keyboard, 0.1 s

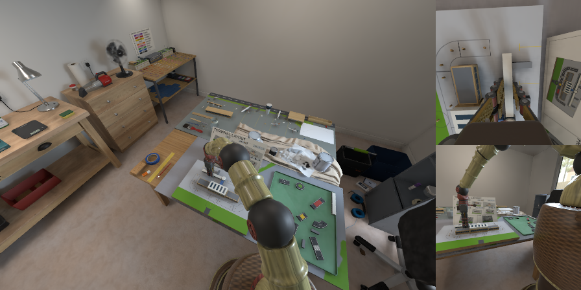R -44 992 627, 0 100 0, 44 0 90, 19. Base. Camera 1048, 0 74 68, 100 0 0

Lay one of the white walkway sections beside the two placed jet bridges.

> z10
